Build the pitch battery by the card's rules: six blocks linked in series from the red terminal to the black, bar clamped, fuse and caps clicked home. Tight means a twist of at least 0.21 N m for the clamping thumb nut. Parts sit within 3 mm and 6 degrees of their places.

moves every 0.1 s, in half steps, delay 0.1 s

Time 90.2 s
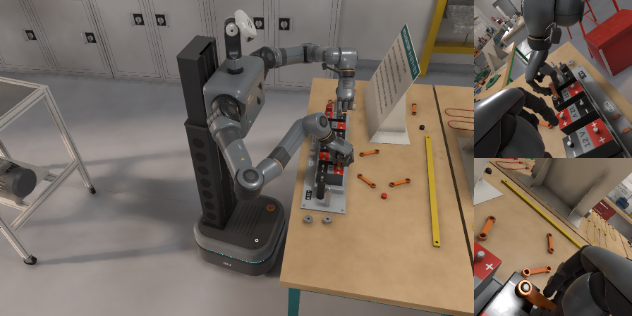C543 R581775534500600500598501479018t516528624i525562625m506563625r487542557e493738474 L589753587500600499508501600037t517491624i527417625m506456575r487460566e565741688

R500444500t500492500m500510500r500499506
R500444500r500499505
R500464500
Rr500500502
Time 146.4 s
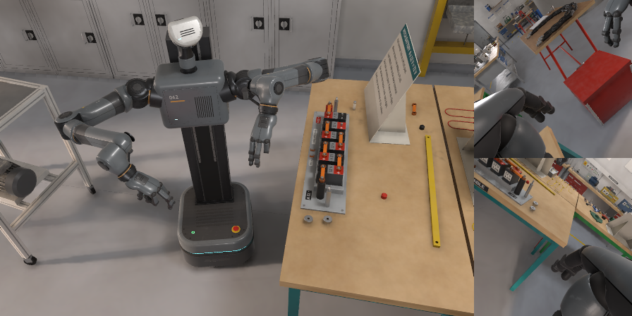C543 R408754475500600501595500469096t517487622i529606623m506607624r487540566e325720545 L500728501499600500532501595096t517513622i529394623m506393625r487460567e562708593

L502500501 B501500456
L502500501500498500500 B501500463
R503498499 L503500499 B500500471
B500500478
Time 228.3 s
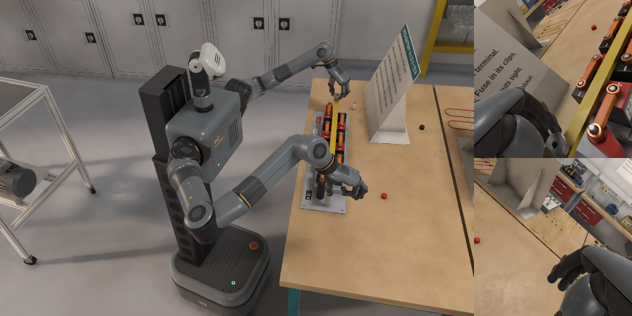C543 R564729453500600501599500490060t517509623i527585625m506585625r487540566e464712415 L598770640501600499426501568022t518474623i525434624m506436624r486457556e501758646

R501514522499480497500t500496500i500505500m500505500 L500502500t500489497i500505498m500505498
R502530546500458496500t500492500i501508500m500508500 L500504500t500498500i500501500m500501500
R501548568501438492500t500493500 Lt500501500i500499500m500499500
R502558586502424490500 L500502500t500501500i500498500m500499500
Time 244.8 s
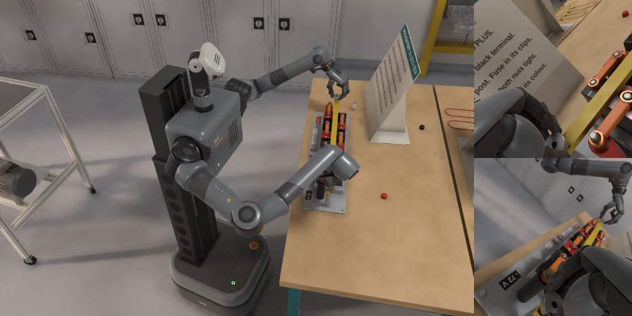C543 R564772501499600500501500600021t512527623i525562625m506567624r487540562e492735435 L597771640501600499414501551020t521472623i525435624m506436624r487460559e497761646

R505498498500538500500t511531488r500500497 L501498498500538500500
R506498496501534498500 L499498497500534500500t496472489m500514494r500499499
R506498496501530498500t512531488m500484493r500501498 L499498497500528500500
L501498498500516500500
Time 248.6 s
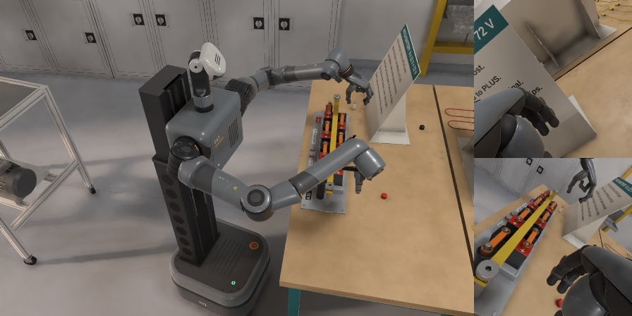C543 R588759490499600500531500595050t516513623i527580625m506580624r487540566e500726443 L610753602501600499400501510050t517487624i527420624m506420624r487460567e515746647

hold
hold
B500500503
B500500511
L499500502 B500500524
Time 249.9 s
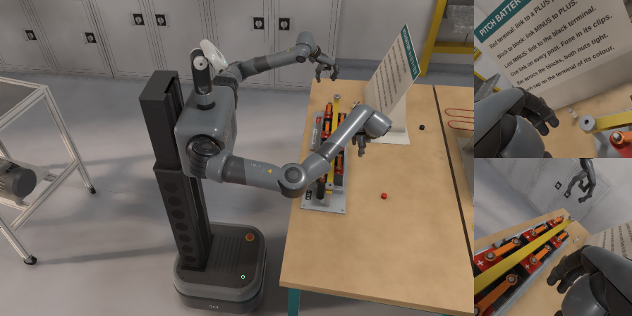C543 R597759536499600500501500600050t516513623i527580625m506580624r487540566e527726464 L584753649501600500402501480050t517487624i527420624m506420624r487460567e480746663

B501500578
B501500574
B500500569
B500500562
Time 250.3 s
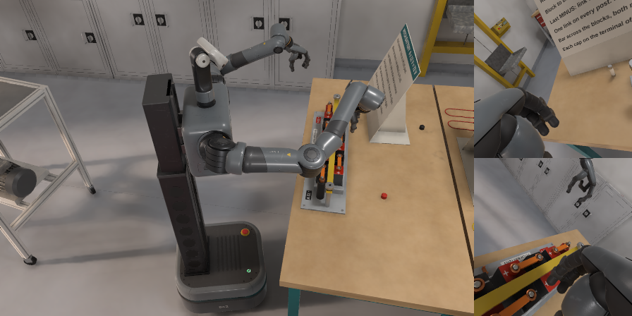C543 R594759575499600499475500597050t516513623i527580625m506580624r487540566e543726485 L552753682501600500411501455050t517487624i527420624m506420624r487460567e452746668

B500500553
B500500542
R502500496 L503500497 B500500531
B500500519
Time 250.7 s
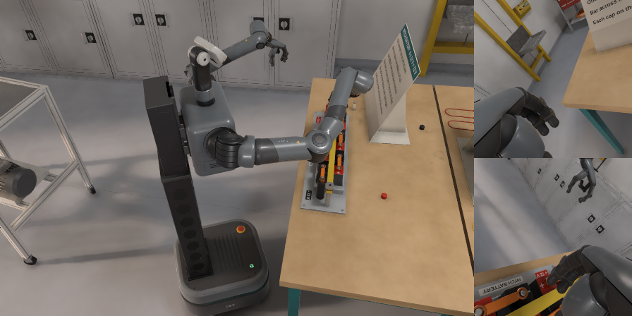C543 R587759597499600499461500592050t516513623i527580625m506580624r487540566e551726502 L530753696501600500418501442050t517487624i527420624m506420624r487460567e431746668

R502500495502500501500 L503498497
hold
L502498496
hold
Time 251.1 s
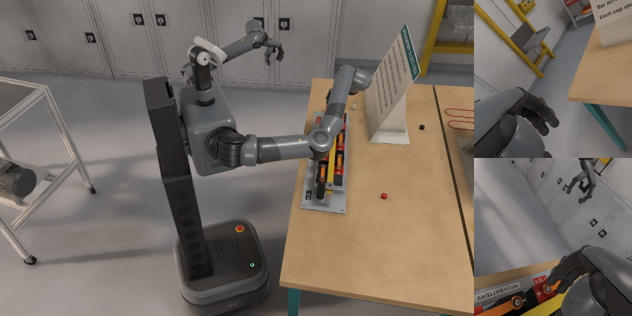C543 R586759599499600500459500591050t516513623i527580625m506580624r487540566e552726505 L527753698501600500420501441050t517487624i527420624m506420624r487460567e427746667

hold
hold
B499500500
B490500500
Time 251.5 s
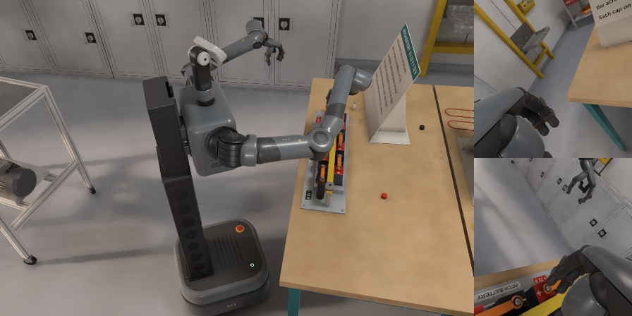C543 R586759599499600500459500591050t516513623i527580625m506580624r487540566e552726505 L527753698501600500419501441050t517487624i527420624m506420624r487460567e427746667

B476500501
B461500501
B451500500
B445500500
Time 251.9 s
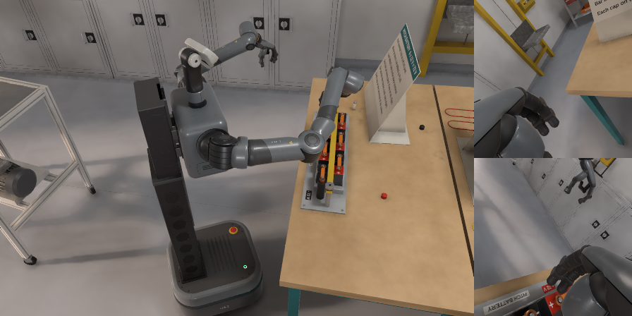C543 R575760597499600500459500591050t516513623i527580625m506580624r487540566e544726503 L516753695501600500420500440050t517487624i527420624m506420624r487460567e418746665

B445500500
B450500501
B461500501
B475500500
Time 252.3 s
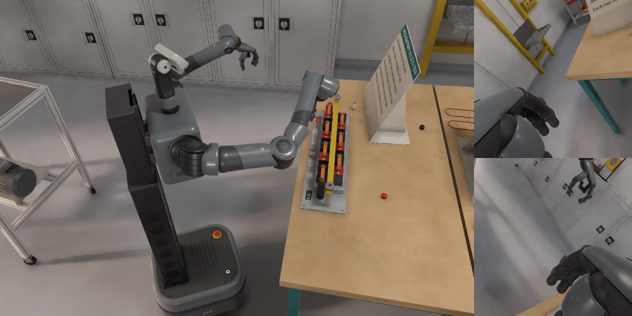C543 R552759591499600500458500591050t516513623i527580625m506580624r487540566e522726497 L493753689501600500420501440050t517487624i527420624m506420624r487460567e396746658

hold
hold
hold
hold
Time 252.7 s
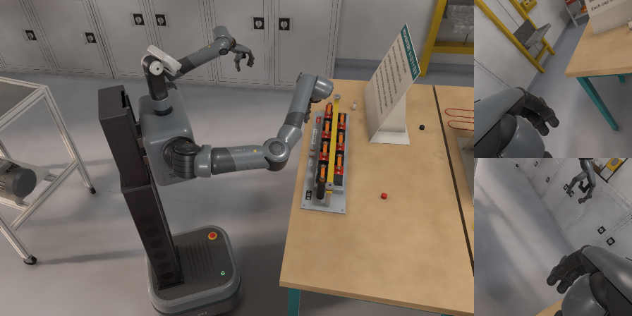C543 R549759589499600500459500591050t516513623i527580625m506580624r487540566e515726495 L490753687501600500420501440050t517487624i527420624m506420624r487460567e390746657

hold
hold
hold
hold
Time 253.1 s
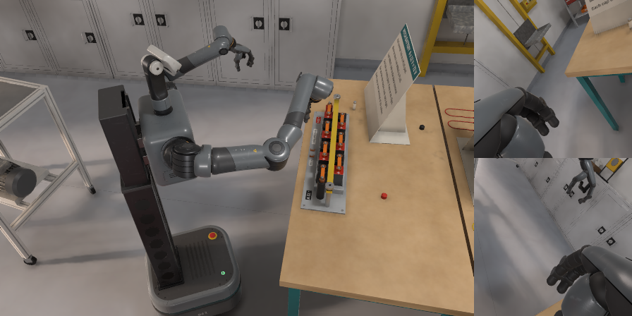C543 R549759590499600500459500591050t516513623i527580625m506580624r487540566e516726495 L489753688501600500420501440050t517487624i527420624m506420624r487460567e390746657

hold
hold
B502500500
B510500500
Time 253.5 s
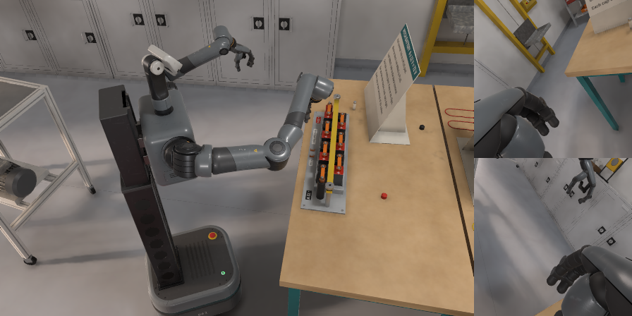C543 R549759590499600500459500591050t516513623i527580625m506580624r487540566e516726495 L489753688501600500420501440050t517487624i527420624m506420624r487460567e390746657

B524500500
B539500500
B550500500
B557500500
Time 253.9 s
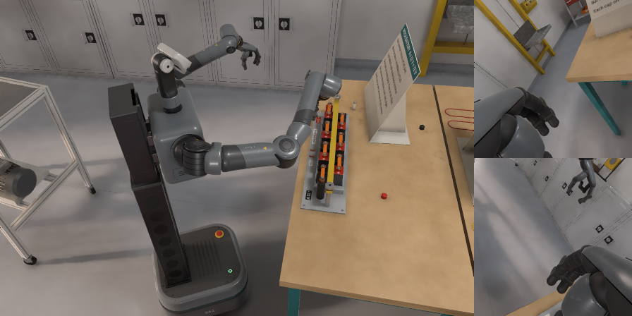C543 R560759593500600500459500591050t516513623i527580625m506580624r487540566e525726498 L501752691502600500420501440050t517487624i527420624m506420624r487460567e399746659

B559500501
B557500501
B550500501
B539500500
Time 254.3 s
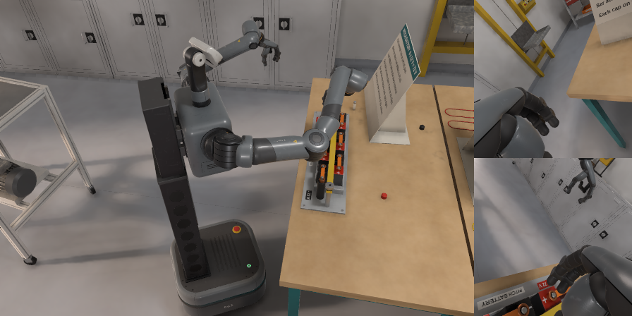C543 R582759599499600500459500591050t516513623i527580625m506580624r487540566e548726504 L523753697501600500420501440050t517487624i527420624m506420624r487460567e422746666

B525500500
hold
hold
hold
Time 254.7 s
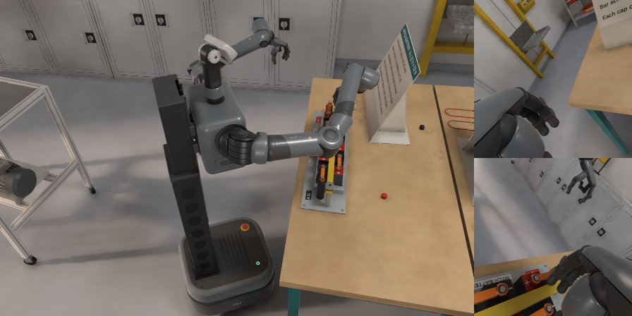C543 R594760602499600500459500591050t516513623i527580625m506580624r487540566e560726508 L534753700501600500420500440050t517487624i527420624m506420624r487460567e434746669

hold
hold
hold
hold
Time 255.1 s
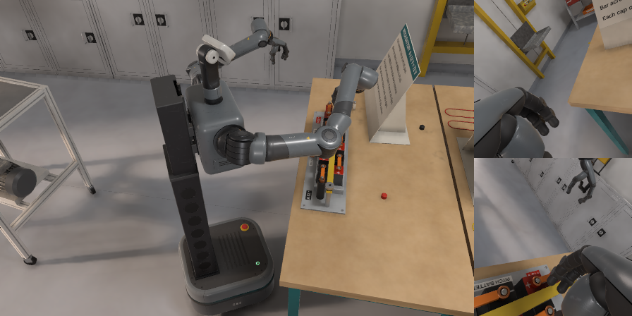C543 R593759602499600500459500591050t516513623i527580625m506580624r487540566e559726508 L533753700501600500420501440050t517487624i527420624m506420624r487460567e433746669

hold
hold
hold
B499500500
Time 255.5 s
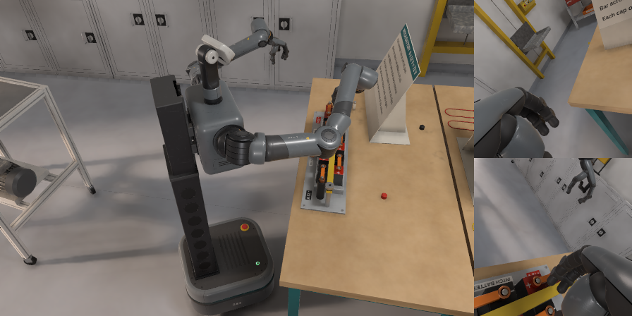C543 R592759602499600500459500591050t516513623i527580625m506580624r487540566e559726508 L533753700501600500420501440050t517487624i527420624m506420624r487460567e433746669

B490500500
B476500500
B461500500
B450500499
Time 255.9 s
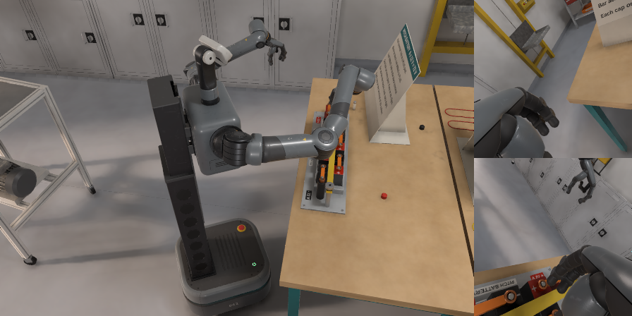C543 R587760601498600500459500591050t516513623i527580625m506580624r487540566e555726506 L528754698501600500420500440050t517487624i527420624m506420624r487460567e429746668

B445500499
B445500499
B451500499
B462500499
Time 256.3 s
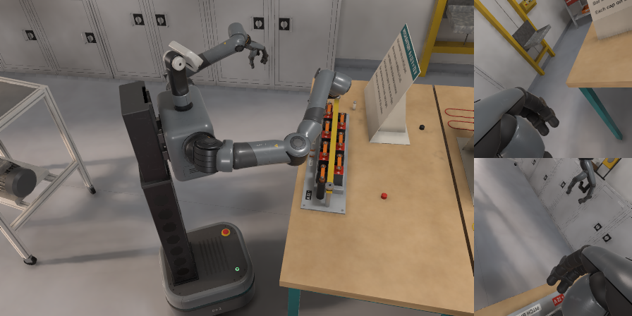C543 R566759594499600500459500591050t516513623i527580625m506580624r487540566e533726500 L507753692501600500420501440050t517487624i527420624m506420624r487460567e407746662

B477500500
hold
hold
hold
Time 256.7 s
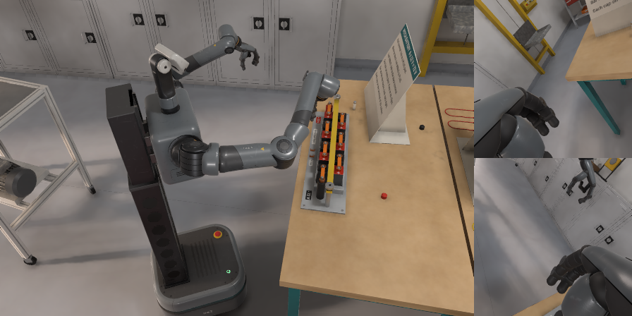C543 R555759591500600500459500591050t516513623i527580625m506580624r487540566e523726497 L496752689502600500420502440050t517487624i527420624m506420624r487460567e397746659

hold
hold
hold
hold
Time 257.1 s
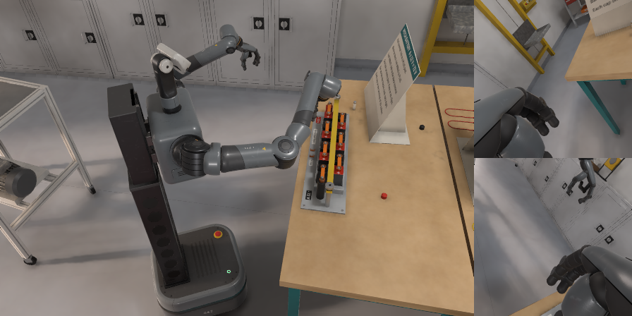C543 R556759591499600500459500591050t516513623i527580625m506580624r487540566e523726497 L497753689501600500420501440050t517487624i527420624m506420624r487460567e397746659

hold
hold
hold
B502500497
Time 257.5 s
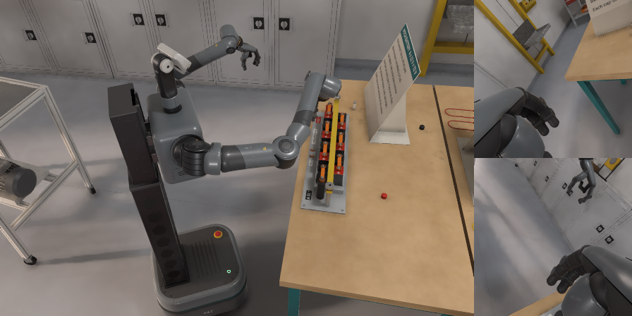C543 R556759592499600500459500591050t516513623i527580625m506580624r487540566e523726497 L497753690501600500420501440050t517487624i527420624m506420624r487460567e397746659

B512500485
B527499467
R510506498 L512504499 B541498449
L517504496 B548497441
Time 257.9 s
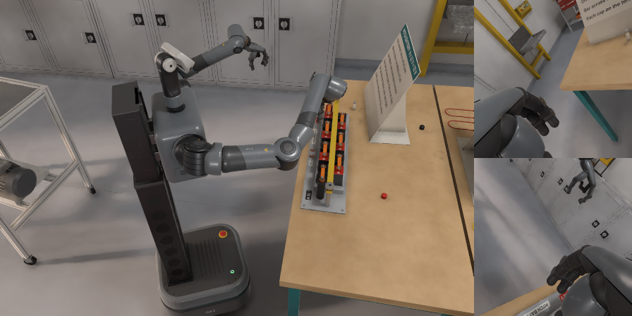C543 R565758585500600500464500593050t516513623i527580625m506580624r487540566e526726494 L512752686502600500416502446050t517487624i527420624m506420624r487460567e407746661

B549497441
R499498497 B543498450
B531499466
B515500485
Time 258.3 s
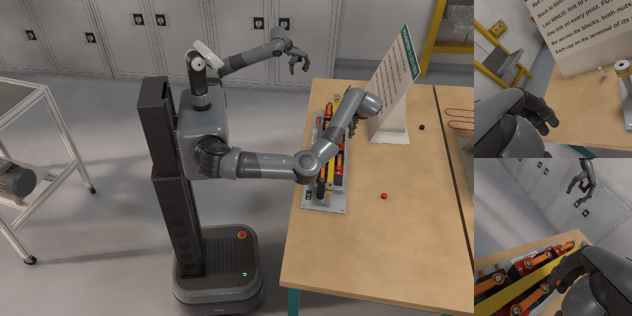C543 R593760561499600500481499598050t516513623i527580625m506580624r487540566e537726479 L558753670501600500408500460050t517487624i527420624m506420624r487460567e449746664

R489494506 L489498504
hold
R495496502
hold
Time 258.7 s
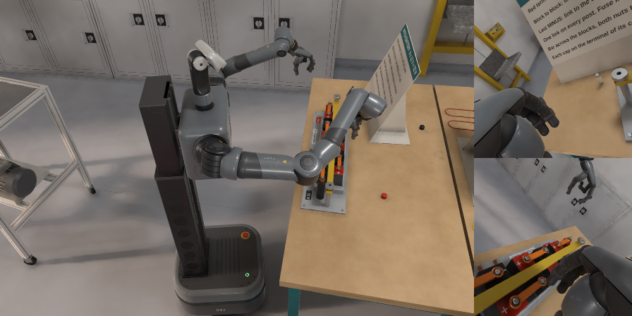C543 R594759561499600500482500598050t516513623i527580625m506580624r487540566e540726477 L560753670501600500408501461050t517487624i527420624m506420624r487460567e456746664

hold
hold
hold
hold
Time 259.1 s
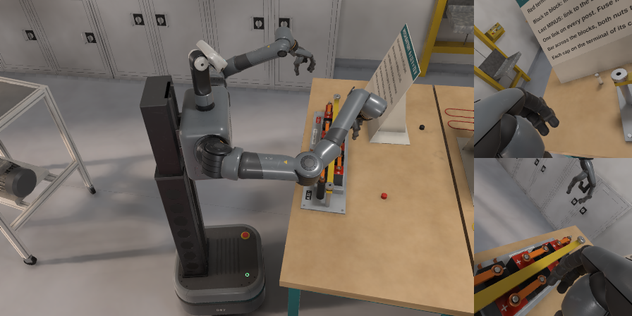C543 R595759560499600500482500598050t516513623i527580625m506580624r487540566e540726477 L561753670501600500408501461050t517487624i527420624m506420624r487460567e456746664

hold
L524514495489496495500t500498500i500501500m500502500
L549530493478490490500t500497500m500501500
L574548491468484484500t501490499i500505500m500504499r500500498
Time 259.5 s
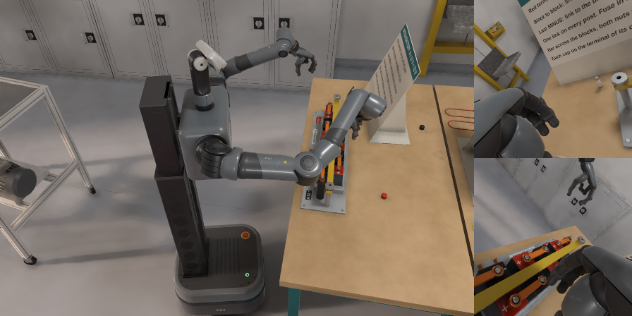C543 R594759560499600500482500598050t516513623i527580625m506580624r487540566e540726477 L563754669502600497408501460049t517486624i527420624m506421624r487460567e457747664

L590560489459482478500t500497500i500501500m500501500r500501500
L600566487455480474500t500502500r500500501
L602566486456478472500i500499500r500500501
L601568483456478470500m500499500
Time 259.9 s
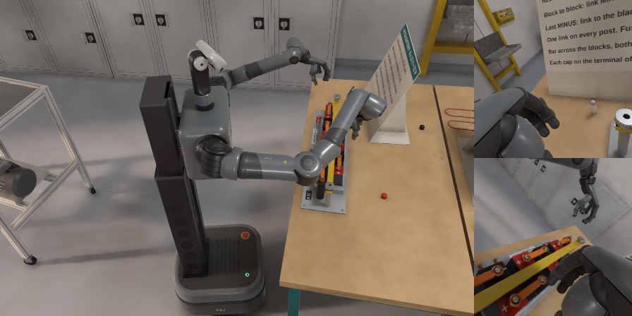C543 R594759560499600500482500598050t516513623i527580625m506580624r487540566e539726477 L584767665521592467415500447044t517483624i526422624m506423624r487460567e467755660

L599570482457478468500
L599570482460478467500
L597566483462478466500
L579556484471482472500
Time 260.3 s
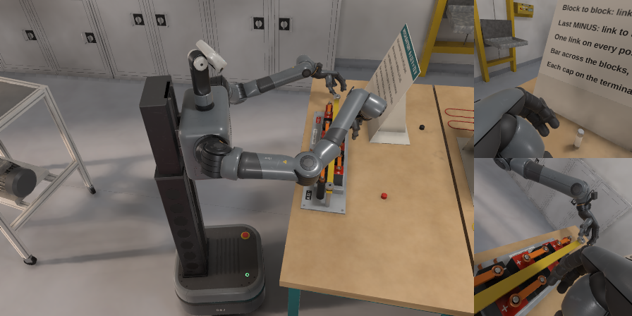C543 R594759560499600500482500598050t516513623i527580625m506580624r487540566e539726477 L606780661545571446424499435046t517485624i526422624m506422624r487460567e478768650

L556542487479486478500
L529522493
hold
L500500500499498497500
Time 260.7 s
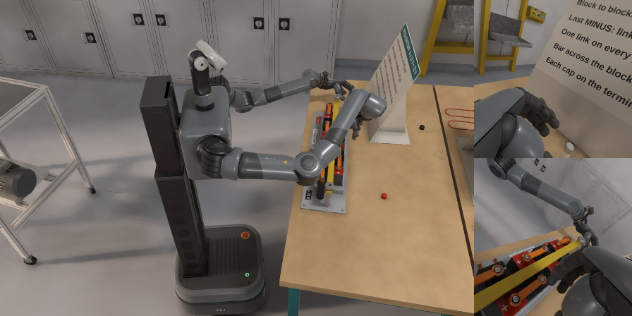C543 R595759560499600500482500598050t516513623i527580625m506580624r487540566e539726477 L617787659558557441429500430046t517485624i526422624m506422624r487460567e486774641

hold
hold
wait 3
L499498502
hold
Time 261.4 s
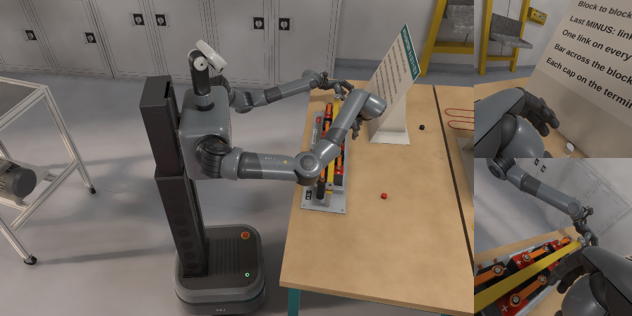C543 R594759560499600500482500598050t516513623i527580625m506580624r487540566e539726477 L617787659559556442429500429046t517485624i526422624m506422624r487460567e486774640

hold
hold
L504506495t500495500i500504500m500505500
L510514491
L514520489t500495500i500504500m500505500
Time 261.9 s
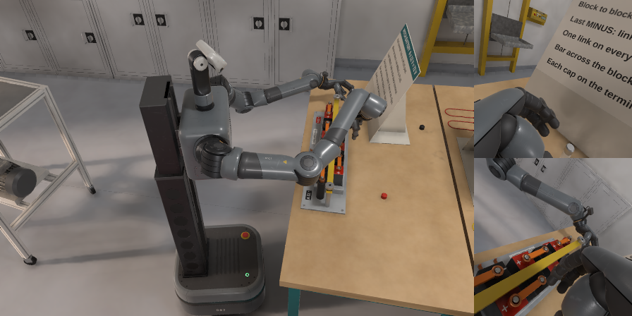C543 R594759560499600500482500598050t516513623i527580625m506580624r487540566e539726477 L617787659559556442429500429046t517484624i526422624m506422624r487460567e486774640

L514520489t500496500i500504500m500505500
L512522488t500496500i500504500m500505500
L513522486t500496500i500504500m500505500
L512520488t500496500i500504500m500505500
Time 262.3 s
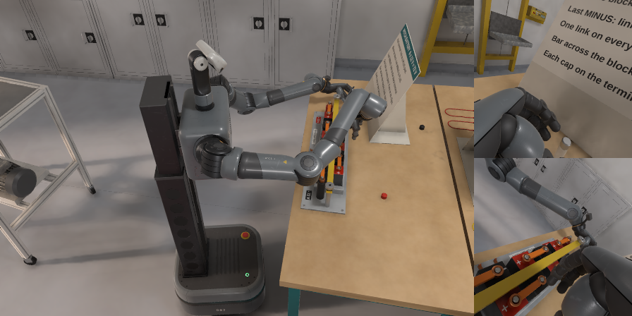C543 R595759560499600500482500598050t516513623i527580625m506580624r487540566e539726477 L620791657558556442429500429033t517479624i526428624m506429624r487460567e489775638

L511516490t500496500i500504500m500505500
Lt500496500i500504500m500505500
L501504498501500503500t500496500i500504500m500505500
Lt500496500i500504500m500505500
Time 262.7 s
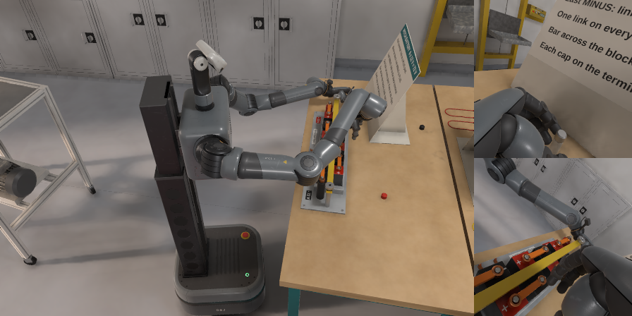C543 R595759560499600500482500598050t516513623i527580625m506580624r487540566e539726477 L622795655559556442429500429022t517473624i525433624m506436624r487460567e491775636

L500498500500500500500t500496500i500504500m500505500
Lt500495500i500504500m500505500
Lt500495500i500504500m500505500
Lt499500500i500504500m500501500
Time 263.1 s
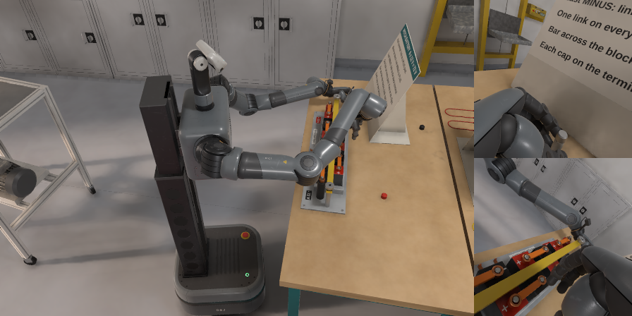C543 R594759560499600500482500598050t516513623i527580625m506580624r487540566e539726477 L622795655558557442429500429013t517469624i525438624m506441625r487460567e491775636

Li500505500m500500499
Lt500497499i500500499m500502499
Lt501489497i500501499m500505498r500500499
Lt502483495i500503498m500507497r500500497
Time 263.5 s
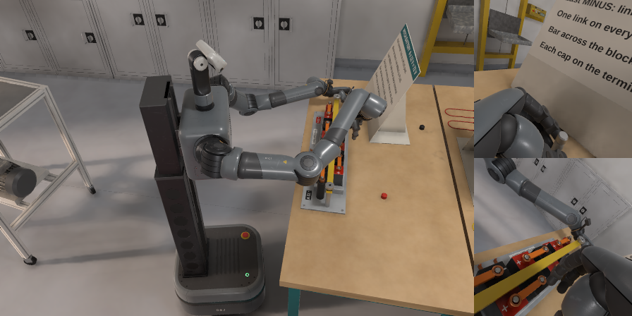C543 R594759560499600500482500598050t516513623i527580625m506580624r487540566e539726477 L622795655558557442429500429011t516470624i524442625m506442625r487460567e491775636

Lt502482494i499507498m500509496
Lt502484495r500500497
Lr500500497
Lr500500497
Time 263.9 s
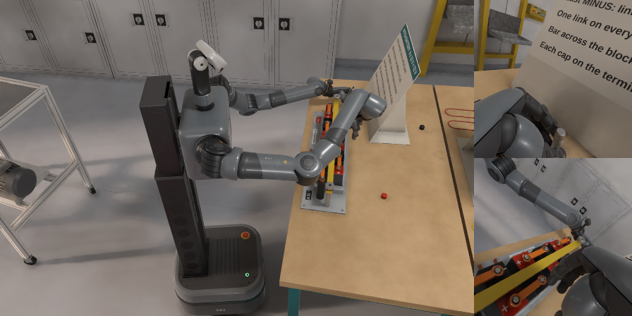C543 R594759560499600500482500598050t516513623i527580625m506580624r487540566e539726477 L622795655558557442429500429007t517466623i525440624m506443625r487460564e491775636

Li499508497r500500497
L499488502500498500500
L500476509502492501500r500499497
L501468527505476504500
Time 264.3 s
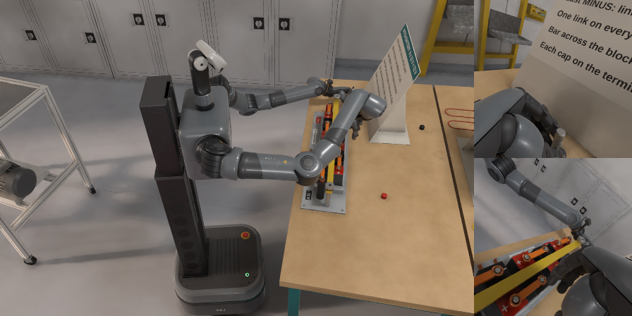C543 R595759560499600500482500598050t516513623i527580625m506580624r487540566e539726477 L622794655558557442430500429007t517466623i525441624m506443625r487460560e491775636

L499462541511458509500
L484440546526448525500r500499499
L465418539541448540500
L446406520551460548500
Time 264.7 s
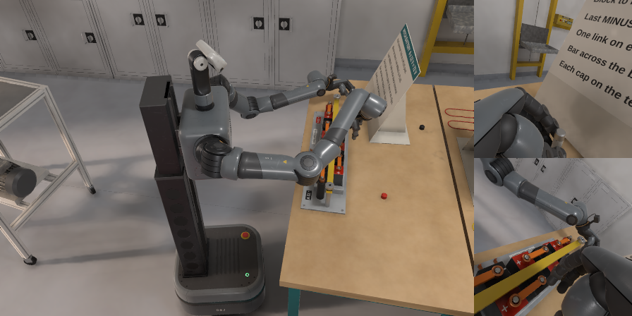C543 R594759560499600500482500598050t516513623i527580625m506580624r487540566e539726477 L622788662565564459446501416007t517466623i525441624m506443625r487459558e493777632

L432408496557476555500
L423420471558494556500
L420432452558508556500e498472534
L416448433558522552500e481478538
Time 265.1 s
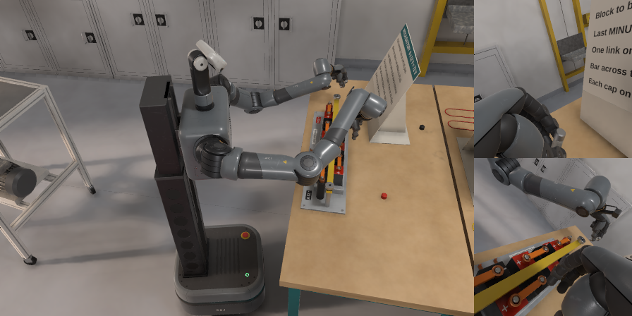C543 R594759560499600500482500598050t516513623i527580625m506580624r487540566e539726477 L609770666543590503465520409007t517466623i525441624m506443625r487458557e497771636

L413462419558530547500e469486537
L415478406554538541500e460494533
L420492398549542532500e456496531
L427506392543544526500e456498526
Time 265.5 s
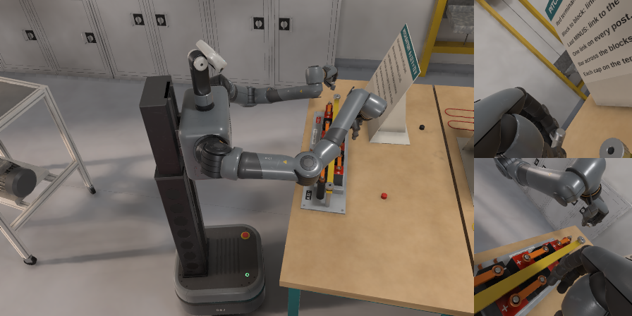C543 R595759560499600500482500598050t516513623i527580625m506580624r487540566e539726477 L590760652515590540441541430007t517466623i525441624m506443625r487458557e491768644

L431518387538544519500e459498519
L439528386529542513500e464502513
L445536386522542510500e472506505
L453544388516540507500e481510498
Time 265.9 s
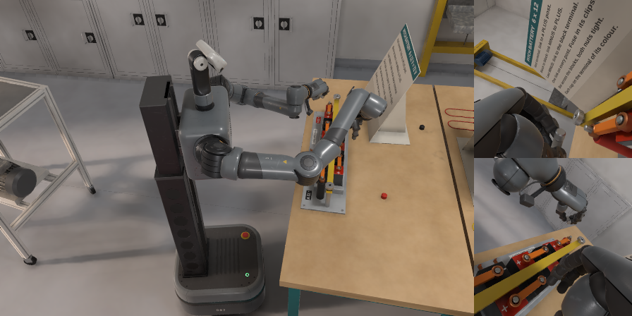C543 R594759560499600500482500598050t516513623i527580625m506580624r487540566e540726477 L574762627520575563416547471007t517466623i525441624m506444625r487458557e482768648

L457552388511536505500e488514493
L463558390507534503500
L469560391502534501500
L475564393497530501500
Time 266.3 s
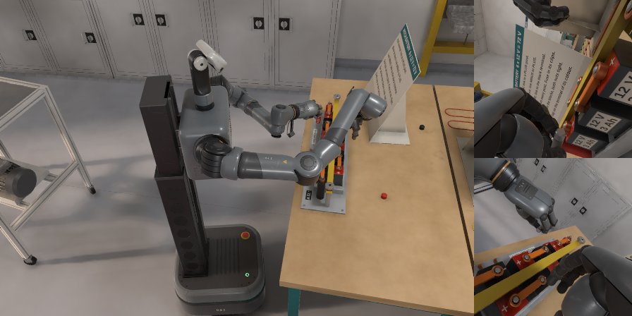C543 R594759560499600500482500598050t516513623i527580625m506580624r487540566e540726477 L565773603535570563411546499007t517466623i525441624m506444625r487458557e479771646

L478568395495528502500e502528470
L483566403492526503500e504526471
L488558416490520502500e503522473
L492536448493512501500e501514483
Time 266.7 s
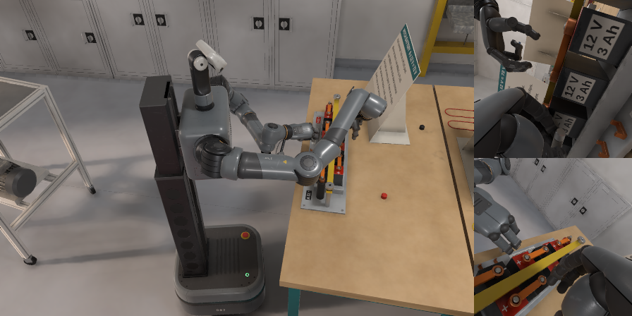C543 R594759560499600500482500598050t516513623i527580625m506580624r487540566e539726477 L561786581547571552412546516007t517466623i525441624m506444625r487458557e479777640

L495514481497506501500
L499504497
hold
Lt501485496m500510496r500499499
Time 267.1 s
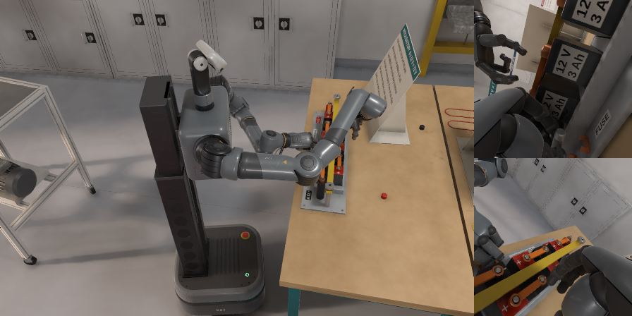C543 R594759560499600500482500598050t516513623i527580625m506580624r487540566e539726477 L560791574549573548413546519007t517466623i525441624m506444625r487458557e479779638

hold
hold
L501500498
hold
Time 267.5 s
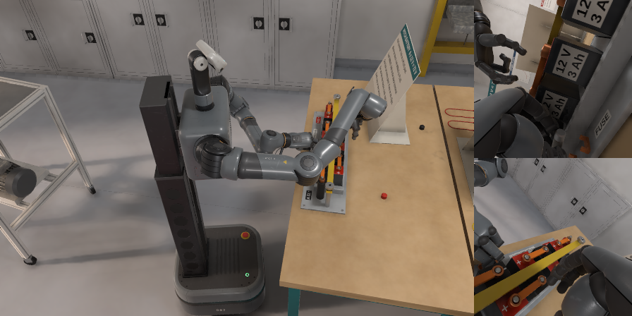C543 R594759560499600500482500598050t516513623i527580625m506580624r487540566e539726477 L560791574549573548413546519007t517466624i525441624m506444625r486457556e479779638

hold
hold
L500506500505504498500
L500512500510508498500
